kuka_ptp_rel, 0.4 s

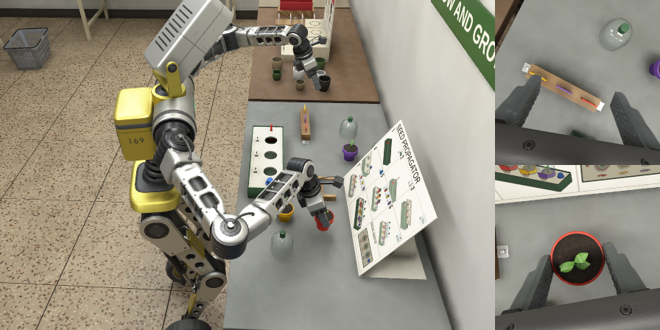R joints 64 67 -68 116 -118 77 51, 468 -294 103, 40 -2 -92, -4 -100 0, 57. L joints 91 49 -76 88 75 -89 -137, 566 280 224, 37 4 -93, 10 -100 0, 80. Torso joints 424. Base. Camera 151 -1131 1065, 8 75 -66, 99 -12 -2

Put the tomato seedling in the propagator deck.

R: PTP_REL {A1 3.79, A2 -13.14, A3 -2.73, A4 1.46, A5 -2.28, A6 5.71, A7 3.64}
R: GRIP(53.4)
